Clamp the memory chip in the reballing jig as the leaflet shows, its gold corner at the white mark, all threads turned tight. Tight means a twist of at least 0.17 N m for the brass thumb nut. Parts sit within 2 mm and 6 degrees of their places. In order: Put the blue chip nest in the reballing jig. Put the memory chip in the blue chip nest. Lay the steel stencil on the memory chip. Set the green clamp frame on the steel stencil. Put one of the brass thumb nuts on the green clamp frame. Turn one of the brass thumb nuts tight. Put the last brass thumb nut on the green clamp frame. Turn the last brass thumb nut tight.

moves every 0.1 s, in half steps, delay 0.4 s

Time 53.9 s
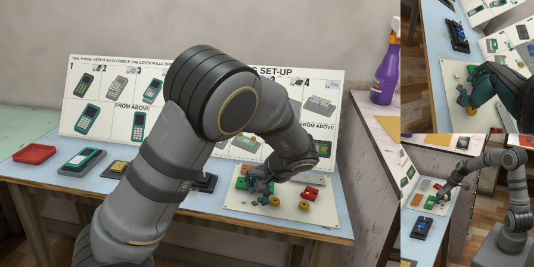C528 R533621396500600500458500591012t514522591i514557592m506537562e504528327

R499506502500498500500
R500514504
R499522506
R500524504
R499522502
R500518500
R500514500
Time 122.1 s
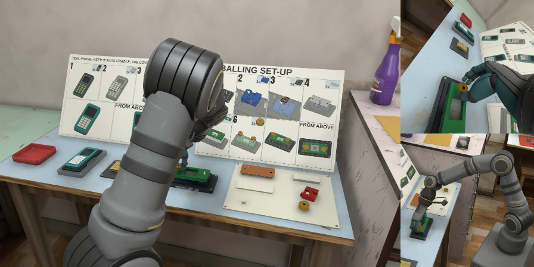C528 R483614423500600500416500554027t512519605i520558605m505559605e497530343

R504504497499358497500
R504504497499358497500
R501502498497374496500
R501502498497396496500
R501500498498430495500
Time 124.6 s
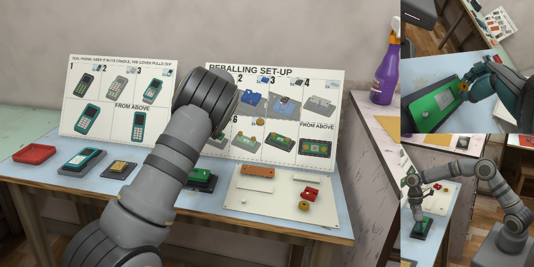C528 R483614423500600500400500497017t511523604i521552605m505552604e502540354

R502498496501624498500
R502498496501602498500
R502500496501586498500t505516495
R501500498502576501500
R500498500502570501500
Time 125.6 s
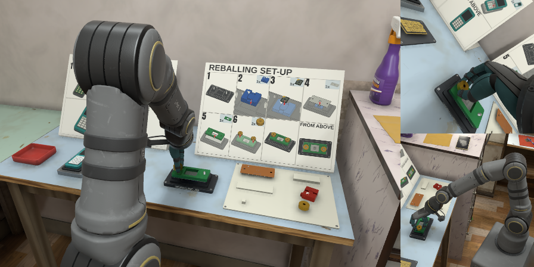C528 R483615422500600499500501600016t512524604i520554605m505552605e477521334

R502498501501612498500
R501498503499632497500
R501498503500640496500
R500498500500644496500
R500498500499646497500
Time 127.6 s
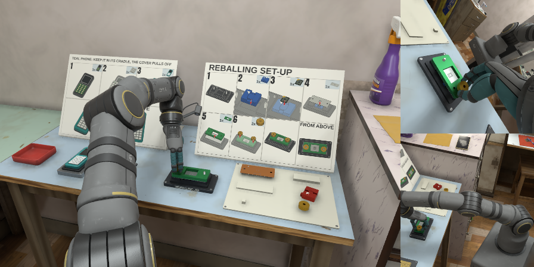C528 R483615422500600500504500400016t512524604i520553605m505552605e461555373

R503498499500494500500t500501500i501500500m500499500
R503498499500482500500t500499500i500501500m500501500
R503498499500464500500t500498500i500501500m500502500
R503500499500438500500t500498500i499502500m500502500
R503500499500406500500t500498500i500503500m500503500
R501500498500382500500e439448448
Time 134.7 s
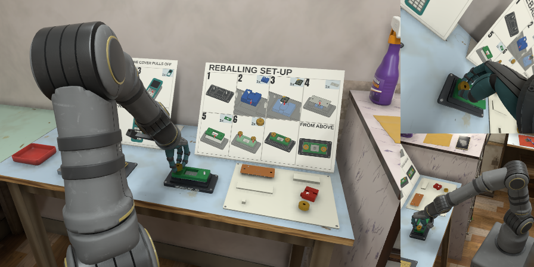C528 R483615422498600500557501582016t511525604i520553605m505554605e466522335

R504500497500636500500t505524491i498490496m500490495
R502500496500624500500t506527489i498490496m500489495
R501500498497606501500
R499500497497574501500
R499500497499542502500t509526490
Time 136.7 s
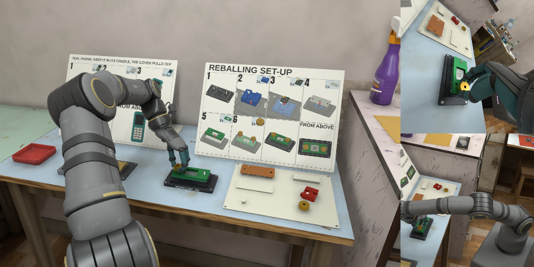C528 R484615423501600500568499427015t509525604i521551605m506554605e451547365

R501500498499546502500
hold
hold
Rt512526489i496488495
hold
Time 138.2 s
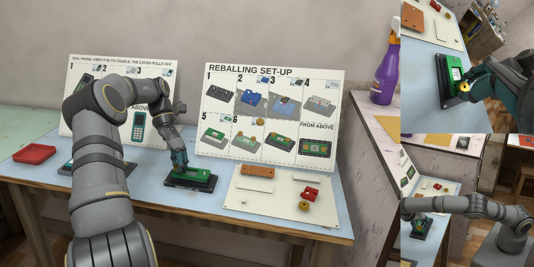C528 R483615422501600500546500411020t510522604i522553605m505556605e454551369

Ri499501500
hold
R503496499
R503484499
R505468498
R520456492500494500500
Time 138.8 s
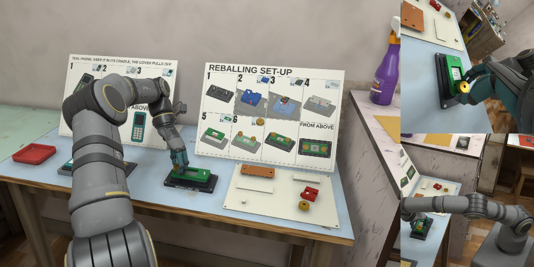C528 R483615422500600500545500411037t512515604i520564605m505564605e454551369

R540452485500484500500
R568458473500464500500
R596468462500446500500
R619480454500428500500
R632492447500414500500
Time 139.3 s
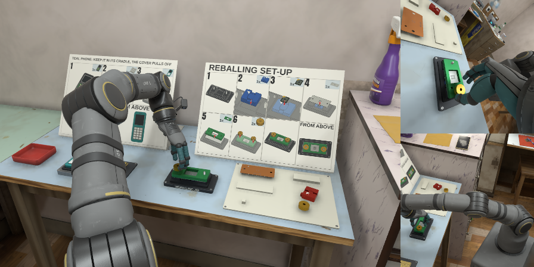C528 R485610422500600500547500412037t512514604i520564605m505564605e455549369

R638502443500406500500
R640510444500402500500
R640514444501402498500
R637518445501402498500
R635522444501402498500
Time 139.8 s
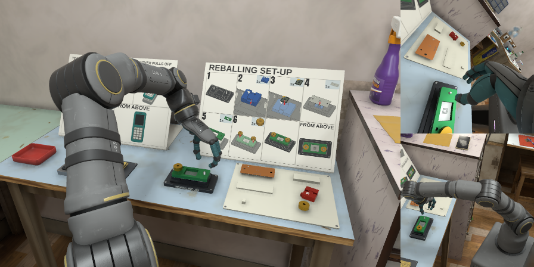C528 R503605415500600501575501433037t512514604i520564605m505564605e457537359

R632526445500402500500
R623526449500410500500
R612524454501418498500
R602522461504428497500
R590520466504436497500e580504472
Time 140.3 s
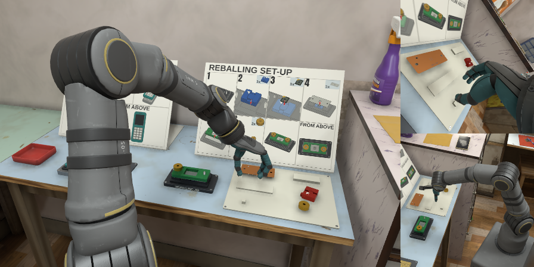C528 R533608403499600500600501501037t512514604i520564605m505564605e467525344

R582518468504442497500e584508469
R570516473502450496500
R559516479502460496500
R540514487503472499500
hold
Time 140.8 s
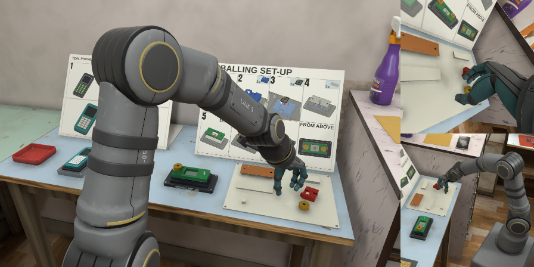C528 R552613396498600499587502549037t512514604i520564605m505564605e482523337

hold
R503500499
hold
hold
hold
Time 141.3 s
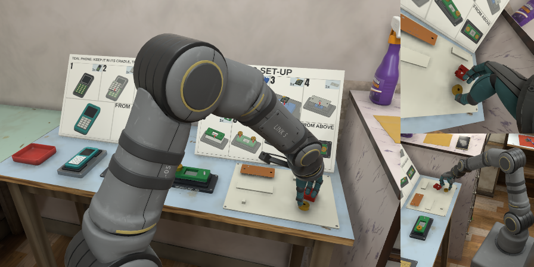C528 R563617392500600500571500571037t512514604i520564605m505564605e495525332

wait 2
R500506500
R500512500
R498518499
R498522499
R500522500
R500522500
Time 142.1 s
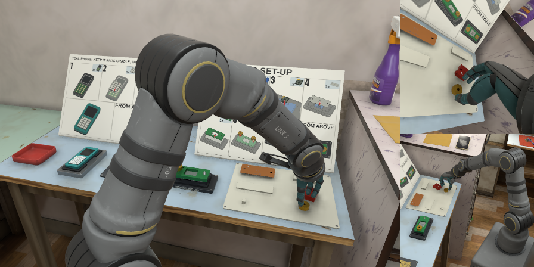C528 R563617391500600500571500571037t512514604i520564605m505564605e495525332

hold
hold
hold
Rt500503500i500497500m500498500
Rt500505500i500495500m500495500
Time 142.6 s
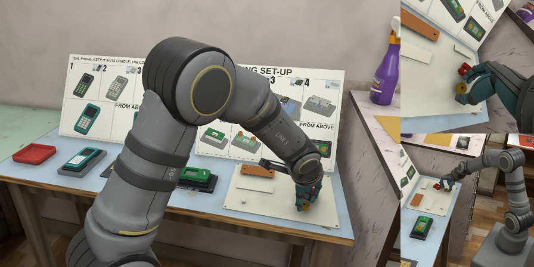C528 R563621391500600500571500571037t512514604i520564605m505564605e497526332

Rt500505500i500495500
Rt500504500i500495500m500495500
Rt500504500i500495500m500495500
Ri500495500m500495500
Rt500504500i500495500m500495500
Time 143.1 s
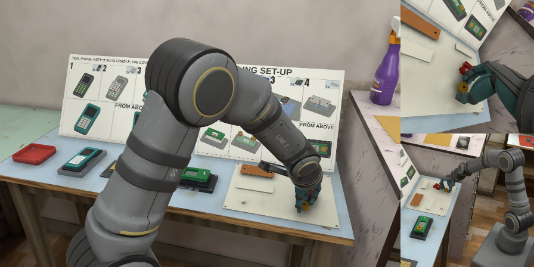C528 R562622391500600500571500571031t512517604i520561605m505561605e498526332

Rt500504500i500495500m500495500
Rt500499500i500494500m500501500
Rt500504499i499498499m500498499
Rt501511497i499496498m500496498
Rt502516496i498495498m500493498
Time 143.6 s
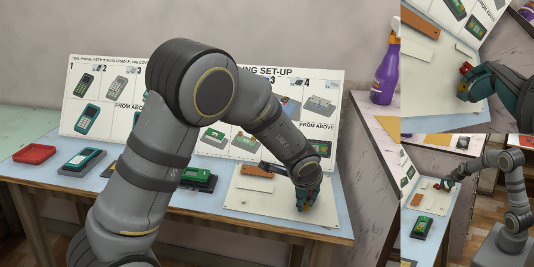C528 R562622391500600500571500571021t513521604i520554605m505555605e498526332

Rt501512497i499496498m500495498
R502488501i499495498m500494498
R500478500500498500500i499494498
R496472503500490500500
R488476505500480500500
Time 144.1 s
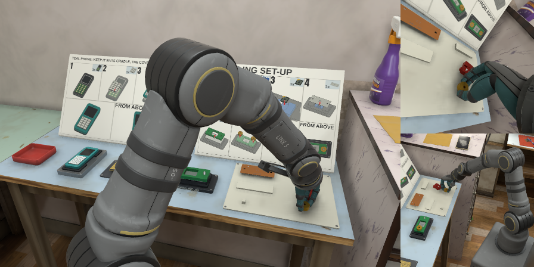C528 R562622391500600500571500571018t513523604i520552605m505553605e498526332

R479480509500458500500
R468482515500436500500
R459480519500414500500
R450478523502400501500t501513497m499493498
R438476528502390501500t501514496i499493498m499492497
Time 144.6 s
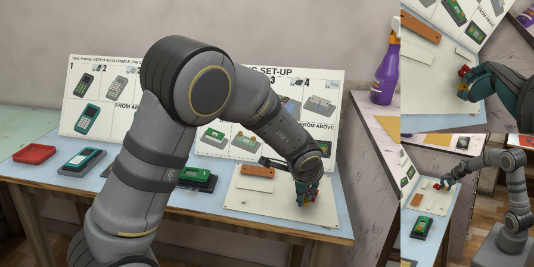C528 R561618392500600500566500575017t513523604i520552605m506553605e497525331

R431476532502386501500t501516495
R424476533502384501500
R422478534502386501500i499493498
R419480534502386501500m500492496
R419480534500386500500
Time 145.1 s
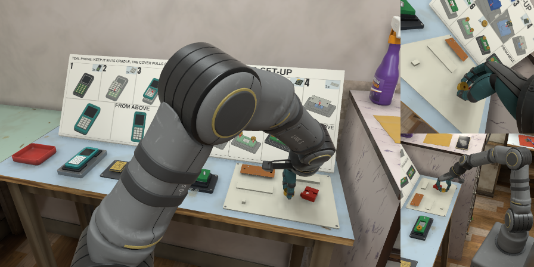C528 R552614396500600499510501599017t513523604i520552605m505553605e503527324

R419482534499384502500
R419484534499386502500
R419486534499386502500
R419488534500386500500
R419488534500386500500
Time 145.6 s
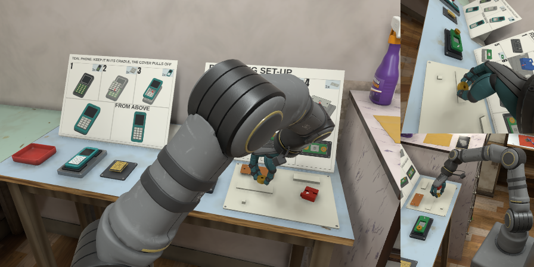C528 R536610403501600500436500577017t513524604i520552605m505553605e511532326

R421490535500388500500
R422494534498388499500
R424498533498388499500
R431504529498388499500
R441508526500388500500
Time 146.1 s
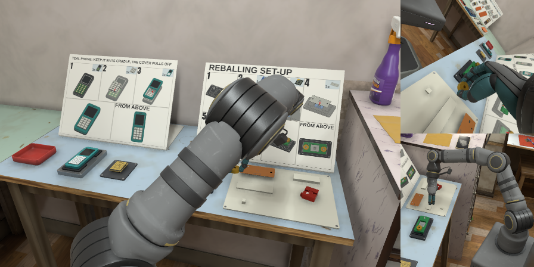C528 R519607410500600501400500507017t513524604i520552605m505553605e515541339

R453514521500396500500
R465518516500408500500
R477522509498430499500
R489522503500450500500
R496516500500472500500
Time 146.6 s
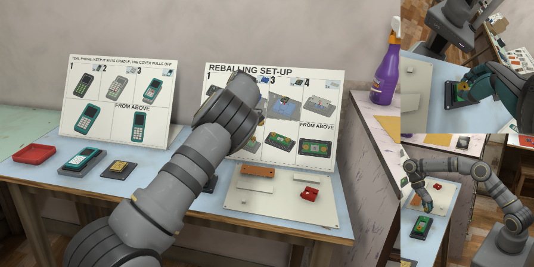C528 R506607415500600500420501440017t513524604i520552605m505553605e510551358

R500508500
hold
hold
hold
Rt500515496
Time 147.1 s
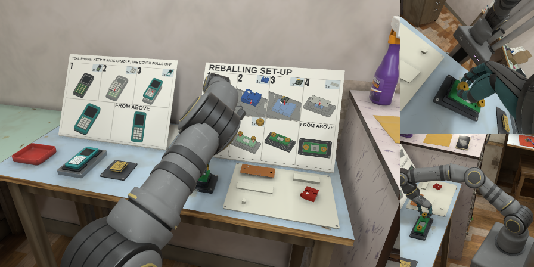C528 R502611417500600500457500410017t513524604i520552605m505553605e504556365

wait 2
R501500498498500499500
R501502498
R501506498
R501508498
R501508498
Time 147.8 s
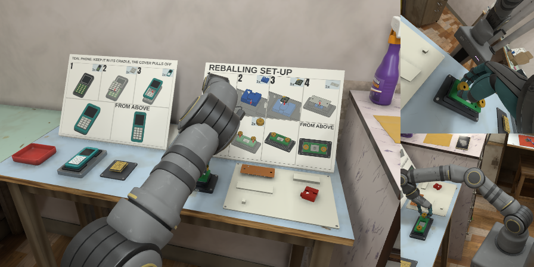C528 R502612418500600500459500409017t512523604i520552605m505553605e504556365

R501508498
hold
hold
hold
R500502500500516500500
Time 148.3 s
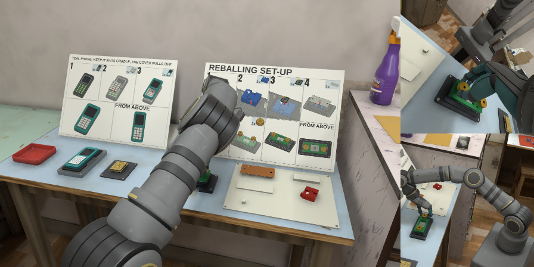C528 R502613417501600499459500409017t512523604i520552605m505553605e503556366

R500502500502534501500
R500502500502564501500
R500502500502590501500
R500500500500614500500
R500500500499632502500
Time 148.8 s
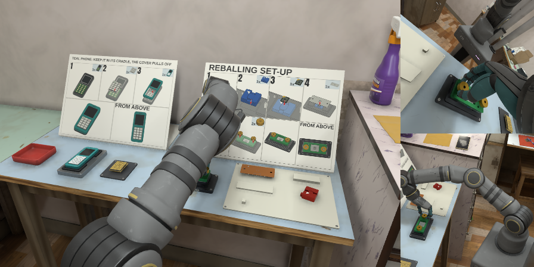C528 R502614417501600500455500410017t512523604i520552605m505553605e504556366

R500500500499644502500
R500500500499648502500
R500500500499648502500
R500500500499648502500
R500500500502648501500
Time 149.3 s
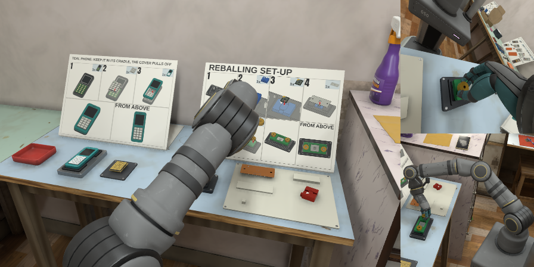C528 R501614417501600500409501458017t512523604i520552605m505553605e510552358

R502500501500648500500
R502500501500648500500t503517495
R502500501500644500500
R503502499501626498500
R503502499501604498500
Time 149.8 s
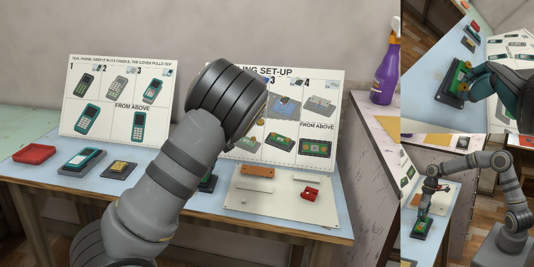C528 R501614417500600500418500557017t511523604i520551605m505553605e508535338

R503502499501588498500
R503502499501578498500
R500500500500570500500
R500500500502564501500
R500500500500562500500
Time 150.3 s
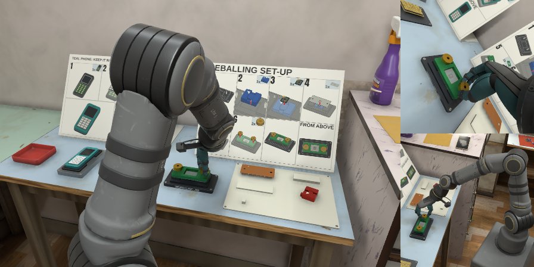C528 R501614418500600499487501599016t511524604i520552605m505554605e489523330

R500500500501560498500
R500502500499570497500
R502500501499590497500t503514496i498492498m500489497
R504500502497610496500
R504500500498628495500
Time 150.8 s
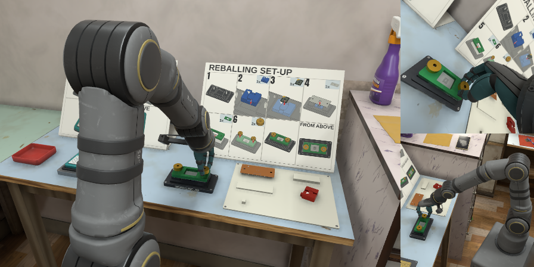C528 R501614418498600500541501591016t512525604i520553605m505555605e477521332

R504500500498638495500
R503502499497644496500
R502502501497648496500
R500502500496648498500
R500502500496648498500m499493497
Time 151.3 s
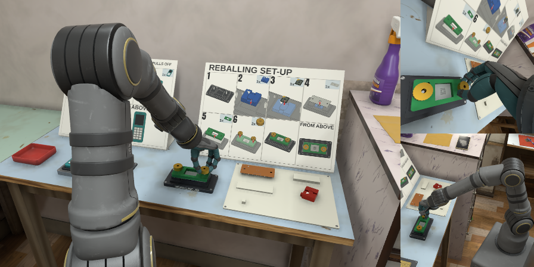C528 R502614418498600500590501544017t513524604i520553606m506554605e470522338

R498502499498646499500
R498502499497646501500
R498502499497646501500
R498502499497640501500
R500502500497622501500
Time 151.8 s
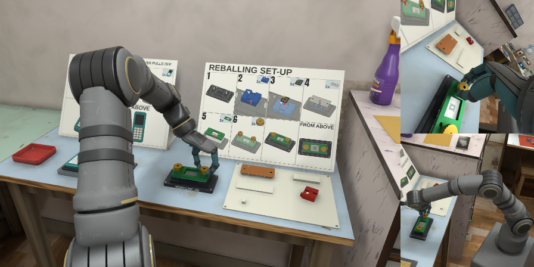C528 R502614418500600501589501455017t513523605i520551605m505552605e465533357

R500500500496594503500
R500500500496558503500t501516495i499494498
hold
hold
hold
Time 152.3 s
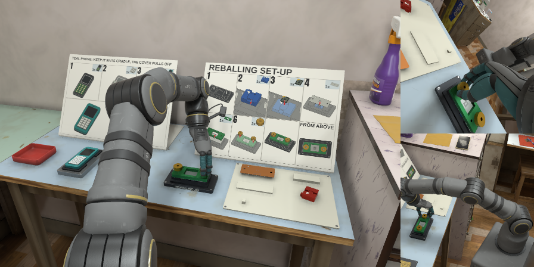C528 R502614417501600501504501400016t513523605i520551605m505553605e472548370

R500500500500500500500
hold
Rt501515495
R500502500500498500500t500507498i500497499m500496498
R498500499500494500500t500499500i499500500m500499500
R498500499500480500500t500499500i500501500m500501500
R500500500500462500500t500499500i500502500m500502500
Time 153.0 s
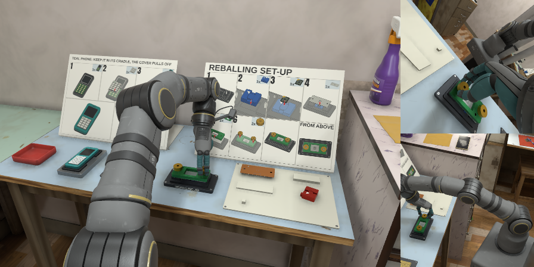C528 R502614417500600500485500401017t512523604i520552605m505553605e476551372

R500500500500434500500t500498500i500502500m500503500
R500500500500402500500t500497500i500503500m500504500
R500498500500376500500t500497500i500503500
R501498498500362500500t500498500i500503500
R503496499500358500500t500501500i500503500m500501500
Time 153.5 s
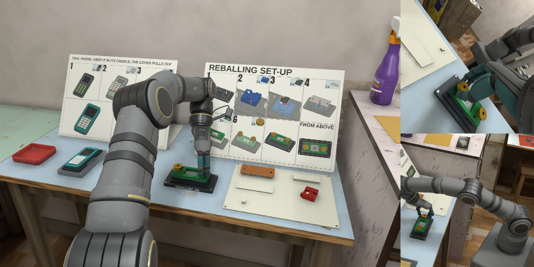C528 R502614417500600500498500400021t513521604i520554606m505555605e475550372

R503498499500356500500t500501500
R500498500501356498500
R500498500501356498500
R500498500501356498500
R500498500500356500500
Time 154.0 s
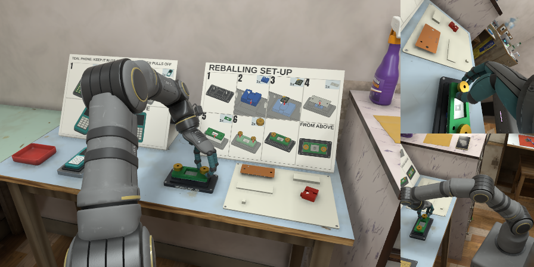C528 R502614417499600500574501433027t513519604i520558606m505558605e466539363

R498500499500356500500
R498500499500356500500
R499500497502372501500
R501498498502398501500
R503496499502422501500
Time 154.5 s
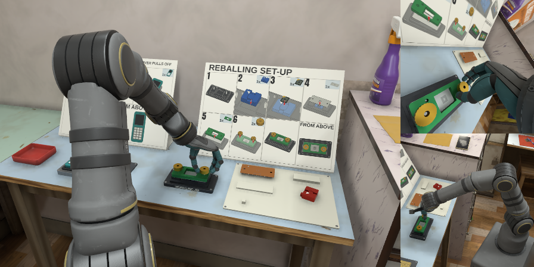C528 R502614418500600499597500526027t513519604i520559606m505559605e466526345

R504496500502436501500
R504498500502440501500
R504500500502440501500
R504498502503438499500
R503498504502436501500
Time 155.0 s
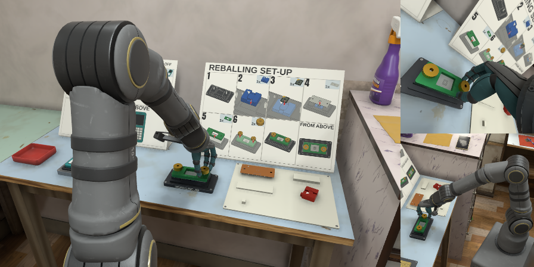C528 R501614417500600499550501586027t513519604i520559606m505559605e473521333

R501496503502436501500
R501496503502426501500
R501496503502404501500
R501498503502380501500
R502498501502364501500e609554530
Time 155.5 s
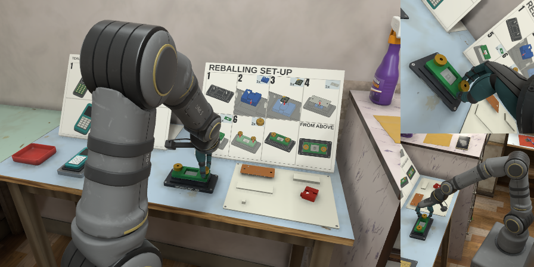C528 R502614417500600499510501599027t513519604i520559606m505559605e481521331

R503500499502358501500
R504500497501356503500
R504502497499356502500t500501500
R504504497498356499500
R504504497499358497500
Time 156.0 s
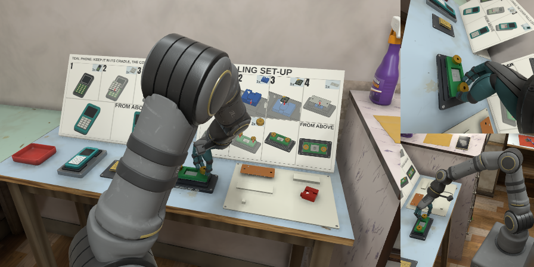C528 R501614418500600500441500581027t513519604i520559606m505559605e497526333

R504504497499358497500
R502504496498356499500
R501504498496356498500
R501502498497364496500
R500502500497384496500
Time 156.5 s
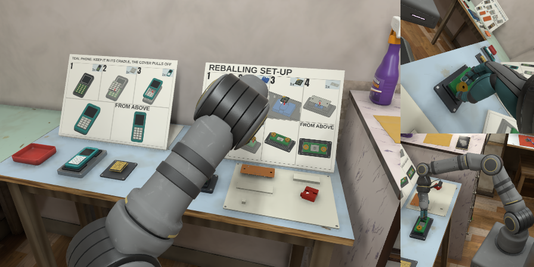C528 R501613418500600501400500495027t513520605i520559606m505559605e511542347

R501500498497412496500
R500500500497446496500
hold
hold
hold
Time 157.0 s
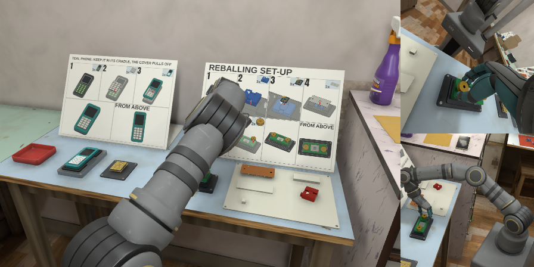C528 R502614417499600501438500421026t513520605i520559606m505559605e506555363

hold
R501498498500504500500t500505500i500494500m501495500
R501498498500510500500
R501498498500524500500t500505500i500494500m500495500
R501500498500540500500t500499500i500493500m500495500
R501500498500568500500i500499500m500494500
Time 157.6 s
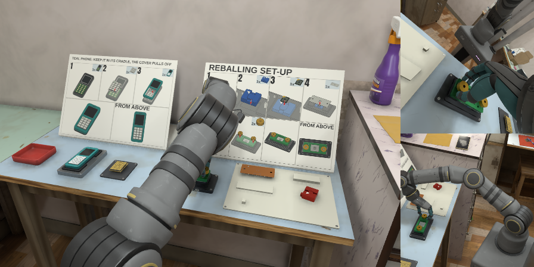C528 R501614418500600500459500409026t513520605i520559606m505559605e503556366

R503500499500594500500t501503499i500497499m500499499
R503500499500620500500t501511497i499496498m500498498
R503498499500634500500t502518495i499493497m499496497
R503498499500644500500t503520494i498491497m499493497
R500498500502646501500
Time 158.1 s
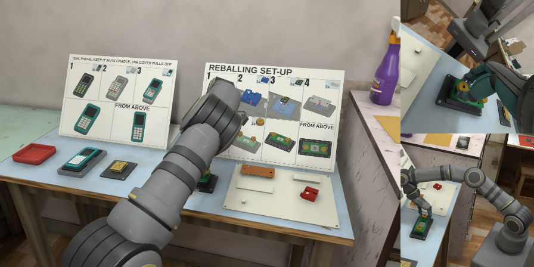C528 R501614417500600500442500419019t512520605i520553606m506552606e505555364

R500498500501648503500t505518495
R501498498501648503500m500493497
R501498498499648502500
R501498498500646500500
R501498498500646500500
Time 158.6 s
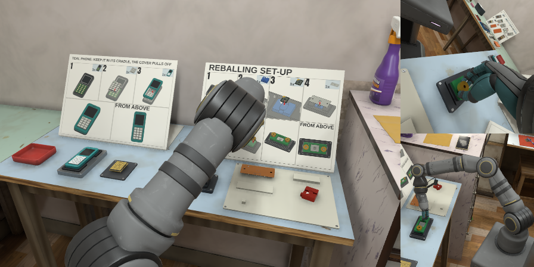C528 R501614418501600500401501484017t510523604i520552605m505552605e511544349

R501498498500642500500
R502498496500624500500
R502500496501602498500
R501500498501584498500
R499500497501574498500
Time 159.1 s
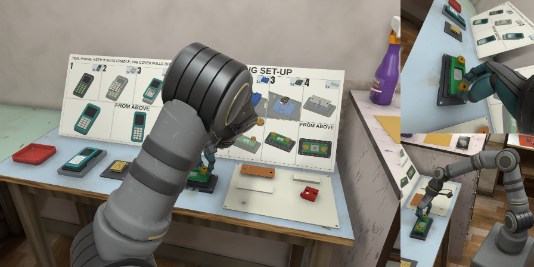C528 R502614418500600499442500582017t511523604i520552605m505552605e500528334

R498498499500568500500
R498498499502564501500t504516495i498489496
R498498499502562501500
R498498499501560498500
R498498499499566497500
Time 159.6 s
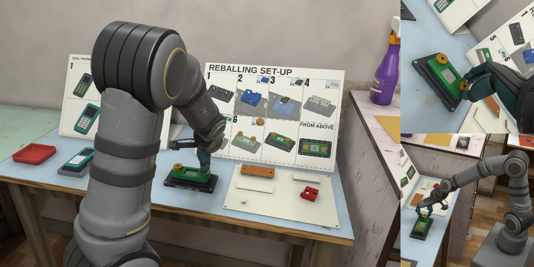C528 R502614418500600499507501600016t512524604i520553606m505553605e483521331

R500500500499590497500
R502498501499616497500
R502498501500634496500
R502498501500644496500
R500498500500646496500
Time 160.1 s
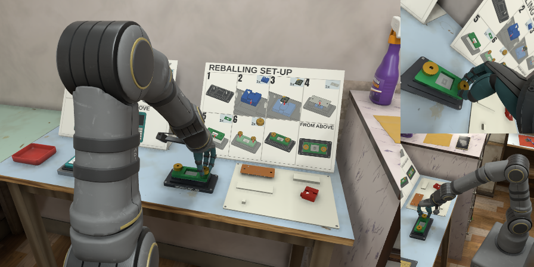C528 R502614417499600499553501585017t512524604i520554606m505553605e474521333

R500498500499646497500
R500498500499646497500
R500498500498646499500
R500500500498646499500
R500500500500646500500t502518495m500494498
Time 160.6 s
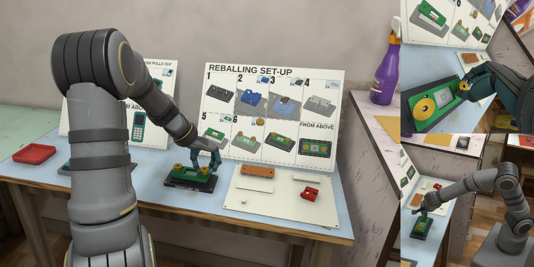C528 R502614417499600500597501523017t513523604i520553605m505552605e466526345

R500500500500646500500
R500498500499640502500
R502498501497620501500
R502498501497594501500
R503498499497558501500
